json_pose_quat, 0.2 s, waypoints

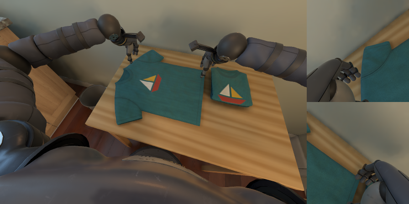R 563 -128 854, 0 0 -100, 100 -5 0, 52, tips 15 13 124, 21 80 125, 4 80 126, -12 81 122, -28 83 109. L 580 228 854, 0 0 -100, -100 5 0, 52, tips 15 -13 124, 21 -80 125, 4 -80 126, -12 -81 122, -27 -83 109. Camera 115 15 1260, 48 11 -87, 22 -98 0
{"right": {"position": [0.563, -0.128, 0.854], "rotation": [0.001, 0.724, 0.690, 0.001], "gripper": 0.052, "thumb": [0.015, 0.013, 0.124], "index": [0.021, 0.080, 0.125], "middle": [0.004, 0.080, 0.126], "ring": [-0.012, 0.081, 0.122], "little": [-0.028, 0.083, 0.109]}, "left": {"position": [0.580, 0.228, 0.854], "rotation": [0.001, -0.690, 0.723, 0.002], "gripper": 0.052, "thumb": [0.015, -0.013, 0.124], "index": [0.021, -0.080, 0.125], "middle": [0.004, -0.080, 0.126], "ring": [-0.012, -0.081, 0.122], "little": [-0.027, -0.083, 0.109]}}

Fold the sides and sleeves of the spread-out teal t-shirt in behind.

{"right": {"position": [0.564, -0.134, 0.825], "rotation": [0.001, 0.721, 0.692, 0.001], "gripper": 0.053, "middle": [0.004, 0.081, 0.126], "little": [-0.027, 0.084, 0.109]}, "left": {"position": [0.584, 0.227, 0.825], "rotation": [0.002, -0.690, 0.723, 0.002], "gripper": 0.053, "little": [-0.027, -0.084, 0.109]}}
